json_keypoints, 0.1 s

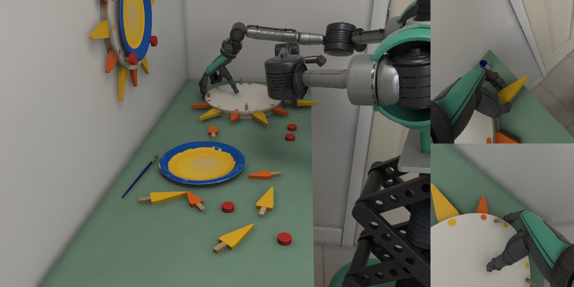R 709 -189 34, -19 -5 -98, 95 24 -20, 96, tips 16 -12 123, 24 106 124, 7 106 125, -10 40 66, -21 39 60. L 446 -252 26, -1 0 -100, -8 100 1, 33, tips 15 -22 124, 23 -69 125, 6 -70 125, -10 -42 56, -22 -42 51. Base. Camera 18 1131 603, 42 -78 -46, -89 -46 -3
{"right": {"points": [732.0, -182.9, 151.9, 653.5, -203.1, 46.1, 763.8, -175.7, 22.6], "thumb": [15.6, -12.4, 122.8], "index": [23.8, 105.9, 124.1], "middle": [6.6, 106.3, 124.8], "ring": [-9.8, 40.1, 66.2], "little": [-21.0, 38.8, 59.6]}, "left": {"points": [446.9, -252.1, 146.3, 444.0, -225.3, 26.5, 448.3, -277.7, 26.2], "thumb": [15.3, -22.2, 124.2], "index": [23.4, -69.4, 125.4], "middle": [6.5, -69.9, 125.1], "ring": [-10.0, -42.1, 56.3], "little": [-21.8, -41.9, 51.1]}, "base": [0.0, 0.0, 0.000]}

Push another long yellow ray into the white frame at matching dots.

{"right": {"thumb": [15.5, -12.7, 123.5], "index": [23.8, 105.2, 124.3], "middle": [6.7, 106.5, 124.8], "ring": [-9.9, 40.2, 65.4], "little": [-21.1, 39.3, 59.2]}, "left": {"points": [448.0, -253.1, 145.6, 445.8, -233.6, 25.7, 448.9, -271.4, 25.5], "thumb": [15.9, -33.2, 122.0], "index": [22.7, -63.6, 124.2], "middle": [6.2, -64.4, 123.6], "ring": [-10.6, -42.6, 55.8], "little": [-21.6, -42.2, 50.6]}, "base": [0.1, 0.0, 0.000]}
